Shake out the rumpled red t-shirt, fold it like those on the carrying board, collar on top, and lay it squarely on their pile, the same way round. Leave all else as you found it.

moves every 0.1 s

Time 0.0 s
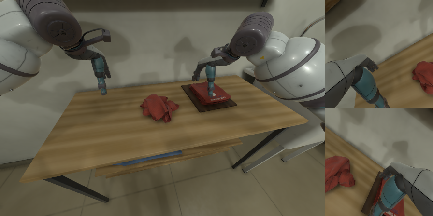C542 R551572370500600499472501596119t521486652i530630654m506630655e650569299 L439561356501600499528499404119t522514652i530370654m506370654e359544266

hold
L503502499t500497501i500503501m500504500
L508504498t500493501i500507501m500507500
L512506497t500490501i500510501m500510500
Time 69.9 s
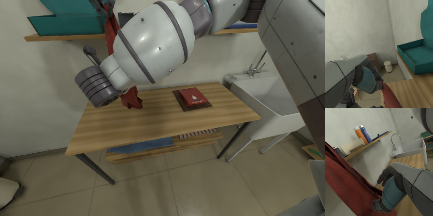C542 R466562371462550578590500544058t521519653i530597654m506598654e558490339 L454503374476596517589514544000t521451654i530435656m506439654e438450277

Rt500503500i500498500m500498500
Rt500506500i500495500m500495500
hold
Rt500504500i500496500m500496500
Rt500504500i500496500m500496500
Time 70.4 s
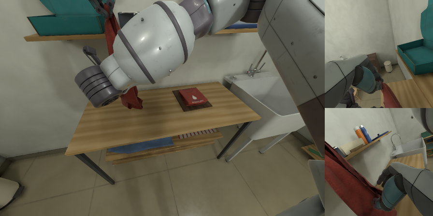C542 R466562371462550578590500544047t521525653i530592654m506593654e558490339 L454503374476596517589514544000t521451654i530435656m506439654e438450277

Ri500496500m500496500
Rt500504500i500496500m500496500
Rt500504500i500496500m500496500
Rt500504500i500496500m500496500
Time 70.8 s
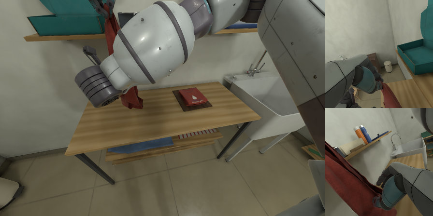C542 R466562371462550578590500544038t522529653i530587654m506587654e558490339 L454503374476596517589514544000t521451654i530435656m506439654e438450277

Rt500504500i500496500m500496500
Rt500504500i500496500m500496500
Rt500504500i500496500m500496500
Rt500504500i500496500m500496500
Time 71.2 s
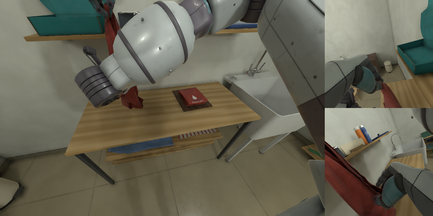C542 R466562371462550578590500544028t522534653i530582654m506582654e558490339 L454503374476596517589514544000t521451654i530435656m506439654e438450277

Rt500504500i500496500m500496500
Rt500504500i500496500m500496500
Rt500504500i500496500m500496500
Rt500504500i500496500m500496500
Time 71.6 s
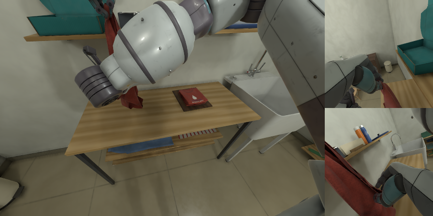C542 R466562371462550578590500544018t522538653i530577654m506577654e558490339 L454503374476596517589514544000t521451654i530435656m506439654e438450277

Rt499505500i500496500m500496500
Rt499505500i500495500m500496500
Rt500505500i500495500m500496500
Rt500505500i500495500m500495500
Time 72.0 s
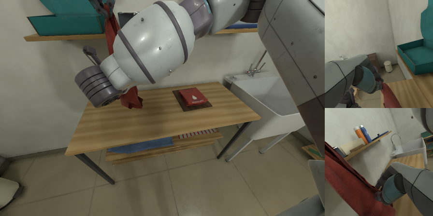C542 R466562371462550578590500544007t521544653i530571655m506572654e558490339 L454503374476596517589514544000t521451654i530435656m506439654e438450277

Rt500505500i500495500m500495500
Rt500505500i500495500m500495500
Rt500505500i500495500m500495500
Rt500506499i500494499m500495500
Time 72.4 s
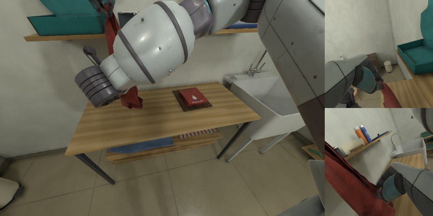C542 R466562371462550578590500544000t521548654i530567655m506566654e558490339 L454503374476596517589514544000t521451654i530435656m506439654e438450277

Rt500508499i500493499m500495500
Rt501509497i500493498m500498499
Rt502521493i499486495m501495497
Rt503531487i499479491m501492495
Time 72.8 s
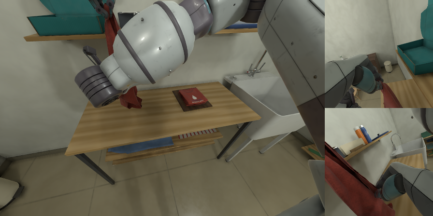C542 R466562371462550578590500544000t521549654i530566656m506563654e558490339 L454503374476596517589514544000t521451654i530435656m506439654e438450277

Rt504533486i498477490m501491495
Ri495479491
Ri492483492
Rt504531487i493482492
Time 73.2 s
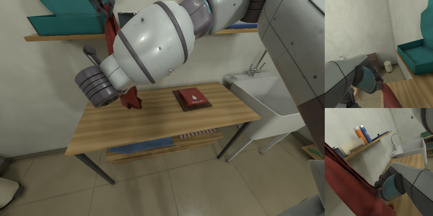C542 R466562371462550578590500544000t521551654i536562655m506563654e558490339 L454503374476596517589514544000t521451654i530435656m506439654e438450277

hold
Ri491484493
hold
Ri492483492
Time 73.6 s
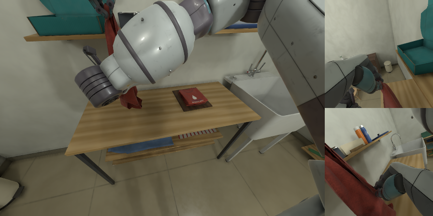C542 R466562371462550578590500544000t519552653i532563655m506564654e558490339 L454503374476596517589514544000t521451654i530435656m506439654e438450277

Ri497480491
hold
Ri494481491
hold
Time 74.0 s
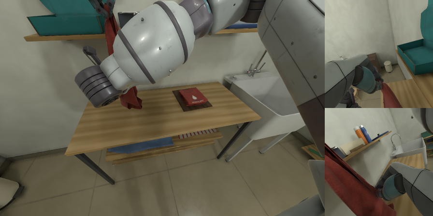C542 R466562371462550578590500544000t519552653i531564655m506565655e558490339 L454503374476596517589514544000t521451654i530435656m506439654e438450277

hold
hold
hold
hold
Ri493483492
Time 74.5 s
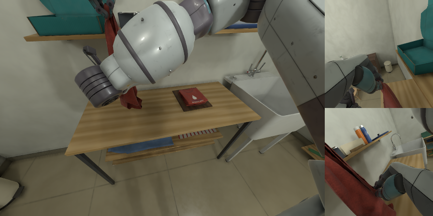C542 R466562371462550578590500544000t520552654i535562655m506565655e558490339 L454503374476596517589514544000t521451654i530435656m506439654e438450277

hold
hold
Ri491485493
hold
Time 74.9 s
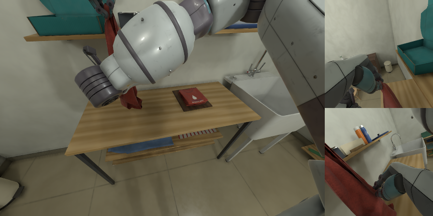C542 R466562371462550578590500544000t519552653i535561654m506565655e558490339 L454503374476596517589514544000t521451654i530435656m506439654e438450277

Ri494483492
Ri500480491
hold
hold
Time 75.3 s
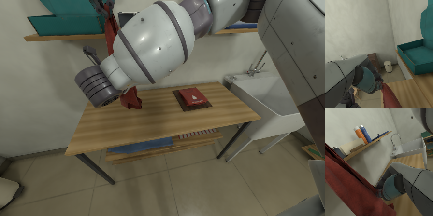C542 R466562371462550578590500544000t518551653i529564655m506566655e558490339 L454503374476596517589514544000t521451654i530435656m506439654e438450277

hold
hold
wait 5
L500500499500501500500
R503498501499498499500 L497500499499503500500
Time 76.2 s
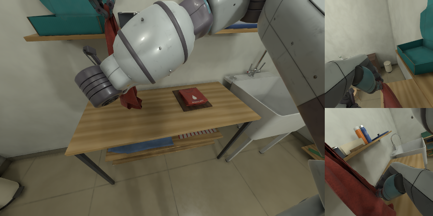C542 R466562371461550577589500545000t518551654i530564655m506566655e558490339 L454503373477596517589514543000t521451654i530435656m506439654e438450277

R506496502499496497500 L495500498499506500500
R508495502498495496500 L493500497500508501500
R508495502498493496500 L492499497500509501500e482498492
R509493502498493495500 L492500497499510501500e479500493
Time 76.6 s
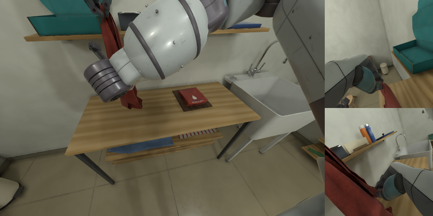C542 R469560372458555572585496552000t518551653i530564655m506566655e565487338 L451503373478596519594515531000t521451654i530435656m506439654e432449274

R510493503497493495500 L491501497498511501500e477501493
R510493504497492495500 L491502497499511501500e476501492
R511493503497491494500 L491502496499512500500e475501490
R511491503497491494500 L491501496499513501500e474502489
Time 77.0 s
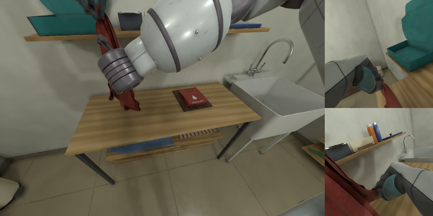C542 R473557373455562564578492563000t518552653i530564655m506566655e576483334 L447504371480596521598517513000t521451654i530436655m506439654e422449270

R511490503497491494500 L490501495499513501500e474503489
R511490503497490493500e533502493 L490502495498513501500e473503489
R510490504496490493500e536512496 L490503496498514501500e472504488
R510490504496490494500e537517498 L491504497499515501500e471506487
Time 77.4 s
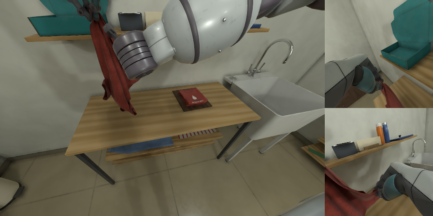C542 R478553374453570554566488574000t518552653i530564655m506566655e590484332 L443505369483596523598519492000t521451654i530436655m506439654e410451266

R510490504496489493500e535518496 L490505496499515501500e467512490
R509488504497489493500e531509492 L490503495498516501500e463517493
R508489503497489493500e527503490 L490504495498516501500e462522495
R506488502496489493500e525506491 L490504495499516501500e463524495
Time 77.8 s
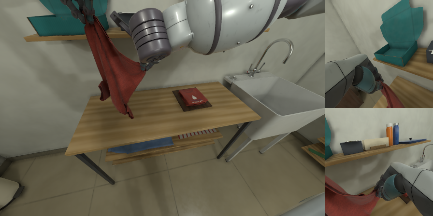C542 R481549375453577544554486583000t518552653i530564655m506566655e603488329 L439506368487596525594520472000t520451654i530436655m506438654e395457262

R506488502496489493500e524512494 L491505495498516501500e464526495
R506488502497489493500e520509494 L493505496498515501500e466526495
R506488502499489492500e516509495 L494505496499515501500e469527496
R504488501500489492500e513511498 L493506495500514501500e471527495
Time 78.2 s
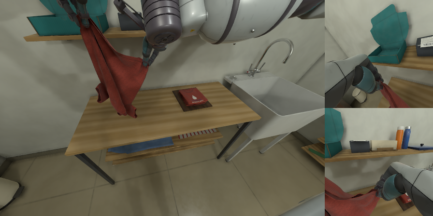C542 R484544375456584533538484591000t518552653i530563655m506566655e612492326 L436508365490596525584521450000t520451654i530436655m506438654e380469260

R504488500501490492500e511506497 L493506494500513501500e474523492
R503487499502490492500 L494506494499513501500e476522492
R503487499502490492500 L494507493499513502500e476525493
R503487498501490492500e507503497 L495508493500513501500e479524492
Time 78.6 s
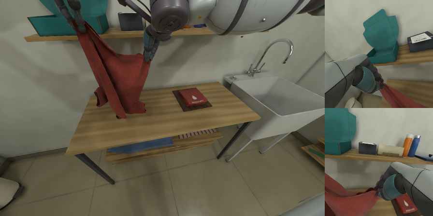C542 R486539375463589528519478596000t518552653i530563655m506566655e616493324 L433512362493596526570523433000t520451654i530436655m506438654e370479257

R503488498501491492500e507510500 L495508494500512501500e479524491
R504488499501491492500e507506498 L495509494500512501500e479527493
R503488499501491492500 L496509494500512501500e482523491
R502487497502491493500 L496508493500511501500
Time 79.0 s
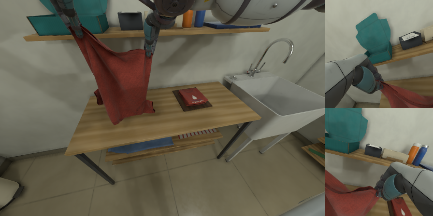C542 R487533374471592524503475597000t518552653i530563655m506566655e618494323 L432515360496596528556525421000t520451654i530436655m506438654e361489252

R502489496502491493500e505502498 L497508492499511501500
R502488496501492493500e504507502 L498508492499511501500
R502489497501492494500e502505501 L498508494500510501500
R502491498501493494500 L498509495500510501500
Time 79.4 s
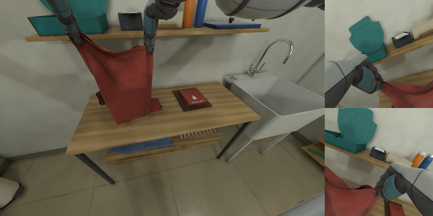C542 R488529372477594523488474596000t518552653i530563655m506566655e620496323 L431519357498596528543526413000t520451654i530436655m506438654e356495247

R502490498501493494500 L498508495500509501500
R501490497501493495500 L498507494500508501500
R500491497501494495500 L499507494500508501500
R500492497500495496500 L499506495500507500500
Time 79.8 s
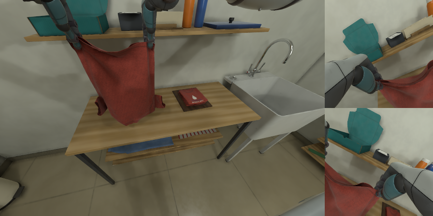C542 R489525371482596523478474594000t518553653i530563655m506566655e620494322 L430522355500596528532526409000t520451654i530436655m506438654e352499242

R500493498500496496500 L499505497499506500500
L500503498
L500501500500501500500
R501500500500499500500
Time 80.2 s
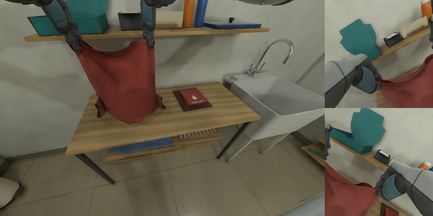C542 R489523371485596522474474593000t518553653i530563655m506566655e620493322 L430523354501596527527526407000t520451654i530436655m506438654e350501241

L500500500
hold
hold
hold
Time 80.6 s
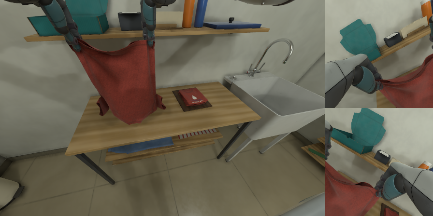C542 R489523371484596522473474593000t518553653i530563655m506566655e620493322 L430523354501596527527526407000t520451654i530436655m506438654e350501240

hold
hold
hold
hold
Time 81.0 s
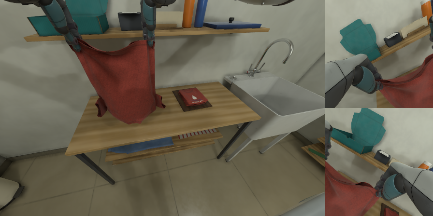C542 R489523371484596522473474593000t518553653i530563655m506566655e620493322 L430523354501596527527526407000t520451654i530436655m506438654e350501240

hold
hold
hold
hold
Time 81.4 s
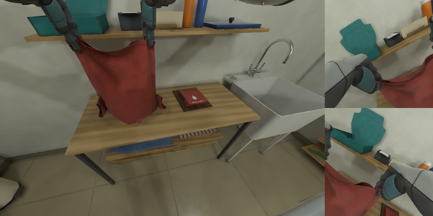C542 R489523371484596522473474593000t518553653i530563655m506566655e620493322 L430523354501596527527526407000t520451654i530436655m506438654e350501240

hold
hold
hold
hold
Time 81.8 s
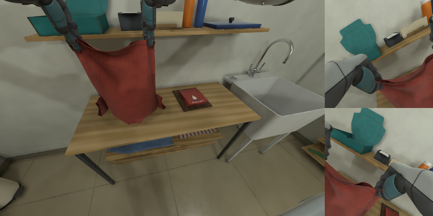C542 R489523371484596522473474593000t518553653i530563655m506566655e620493322 L430523354501596527527526407000t520451654i530436655m506438654e350501240

hold
hold
hold
hold
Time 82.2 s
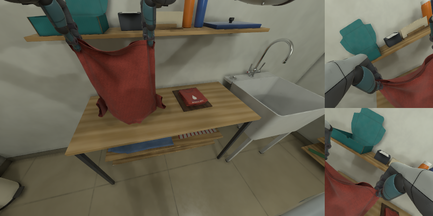C542 R489523371484596522473474593000t518553653i530563655m506566655e620493322 L430523354501596527527526407000t520451654i530436655m506438654e350501240

hold
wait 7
R502497499499500500500 L500499498498501500500
R505495497498500499500e501504501 L500498496497501500500
R507493496496500499500e501506502 L501497494496500499500
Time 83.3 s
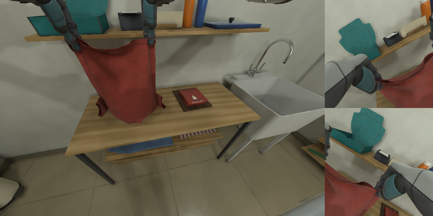C542 R490522370485597521473476593000t518553653i530563655m506566655e621494322 L430523353502597525527524407000t520451654i530436655m506438654e350501240

R507493496495500499500e501506502 L501498494496500499500
R506493497496500499500 L500498495496500499500
R505491496497500498500 L500495495496500499500
R504474493 L501476493e504487497
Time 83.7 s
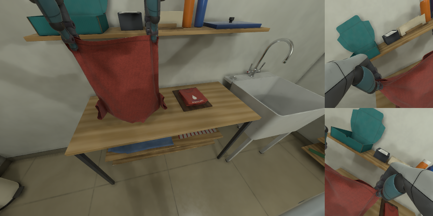C542 R493519368487598515473482595000t518553653i530563655m506566655e621494321 L430521350503598519527518405000t520451654i530436655m506438654e351500240

R502467493e495498503 L501468492e505484497
R499508507500500500500 L498508506e499504503
R495551520 L495551520e494522508
R498517507 L499518508e498506501
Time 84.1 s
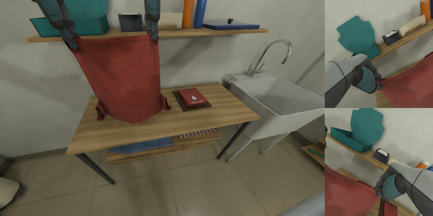C542 R493521371487598515473482595000t518553653i530563655m506566655e619499326 L429524353503598519527517405000t520451654i530436655m506438654e350501243

R504461487 L504461486e505481492
R503485490 L503484490e500495497
R498539507 L498539507e496518508
R497527510 L497527510e497512504
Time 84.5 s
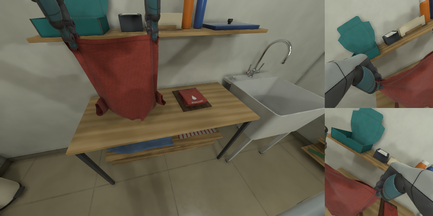C542 R493521371487598515473482594000t518553653i530563655m506566655e619499328 L430524352503598520527518405000t520451654i530436655m506438654e350501244

R500482500 L500482499e502490494
R503478492 L502478492
R503500490 L503500491
R501509496 L501509496
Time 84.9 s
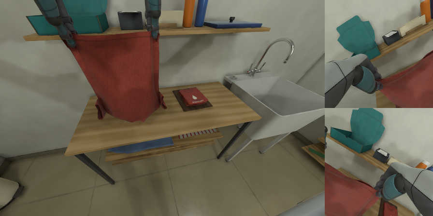C542 R494517368487598515473482595000t518553653i530563655m506566655e620497324 L430520350503598519527518405000t520451654i530436655m506438654e351499240

hold
hold
hold
hold
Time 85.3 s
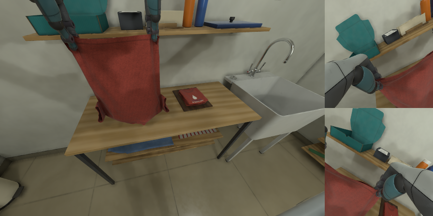C542 R493519368487598514473483595000t518553653i530563655m506566655e621498323 L430522350503598519527517405000t520451654i530436655m506438654e351499239

hold
R501498497 L501499497
R501499498 L501500498
R500500499 L500499499
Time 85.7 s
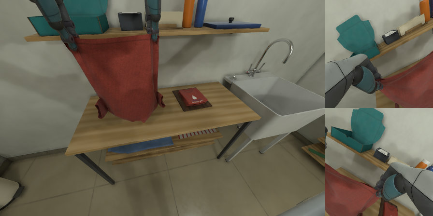C542 R493518368487598515473482595000t518553653i530563655m506566655e621498324 L430521349503598519527517405000t520451654i530436655m506438654e351499240

R500500499
hold
hold
hold
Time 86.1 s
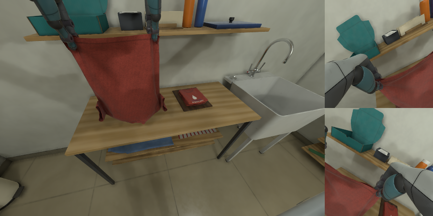C542 R494518367487598514473482595000t518553653i530563655m506566655e621498323 L431521349503598519527517405000t520451654i530436655m506438654e351499240

hold
hold
hold
hold
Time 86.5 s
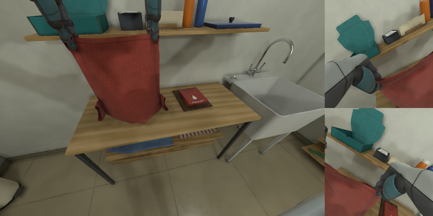C542 R494518367487598514473482595000t518553653i530563655m506566655e621498323 L431521349503598519527517405000t520451654i530436655m506438654e351499240

hold
hold
hold
hold
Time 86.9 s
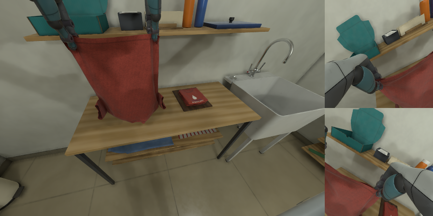C542 R494518367487598514473482595000t518553653i530563655m506566655e621498323 L431521349503598519527517405000t520451654i530436655m506438654e351499240

hold
hold
hold
hold
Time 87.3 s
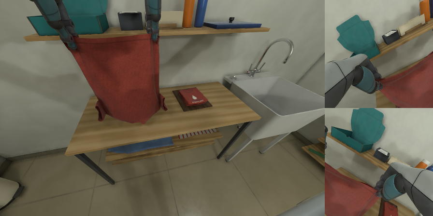C542 R494518367487598514473482595000t518553653i530563655m506566655e621498323 L431521349503598519527517405000t520451654i530436655m506438654e351499240

hold
hold
hold
hold
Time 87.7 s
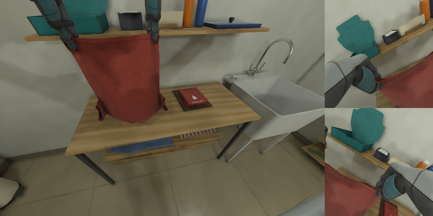C542 R494518367487598514473482595000t518553653i530563655m506566655e621498323 L431521349503598519527517405000t520451654i530436655m506438654e351499240

hold
hold
hold
hold
